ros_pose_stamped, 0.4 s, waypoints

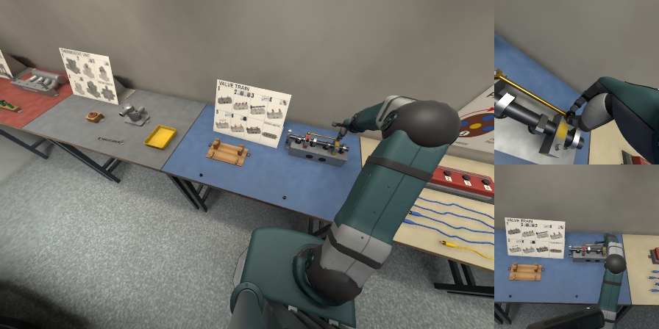R 693 -117 145, 0 0 -100, 98 -21 0, 1, tips 13 35 124, 18 57 125, 6 44 71. Base. Camera 8 191 780, 52 14 -84, 26 -97 0
pose: {position: {x: 0.6929, y: -0.1172, z: 0.1454}, orientation: {x: -0.777, y: -0.630, z: 0.001, w: 0.002}}
gripper: {position: 0.0011}
thumb: {thumb_x: 0.0133, thumb_y: 0.0346, thumb_z: 0.1241}
index: {index_x: 0.0175, index_y: 0.0569, index_z: 0.1249}
middle: {middle_x: 0.0063, middle_y: 0.0444, middle_z: 0.0705}
base: {forward: 0.0000, left: 0.0000, turn_left: 0.000}

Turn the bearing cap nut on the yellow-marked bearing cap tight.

pose: {position: {x: 0.6927, y: -0.1173, z: 0.1457}, orientation: {x: -0.777, y: -0.630, z: 0.001, w: 0.002}}
gripper: {position: 0.0076}
thumb: {thumb_x: 0.0172, thumb_y: 0.0300, thumb_z: 0.1232}
index: {index_x: 0.0155, index_y: 0.0627, index_z: 0.1250}
middle: {middle_x: 0.0063, middle_y: 0.0443, middle_z: 0.0697}
base: {forward: -0.0001, left: 0.0000, turn_left: 0.000}
